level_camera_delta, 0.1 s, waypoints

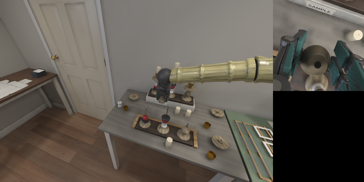R 182 484 610, 14 91 39, 94 0 -34, 49. Base. Camera 695, 0 58 82, 100 0 0

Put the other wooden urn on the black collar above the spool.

R518457459500501500490 B500500501
